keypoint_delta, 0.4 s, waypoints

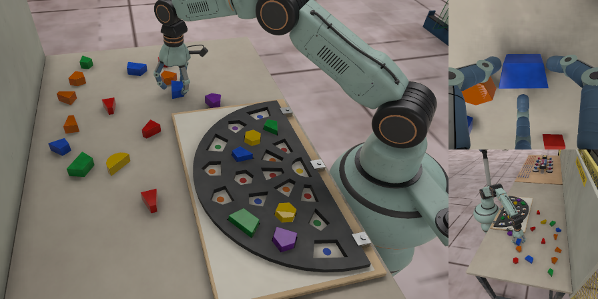R -137 710 1056, 0 100 0, -40 0 -92, 63, tips 0 -39 147, 35 20 146, -34 20 147. Base. Camera 742, 2 69 73, 100 -2 0

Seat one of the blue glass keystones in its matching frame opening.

R500502500495500489505500511t500504500i498498500m507496500 B500500500
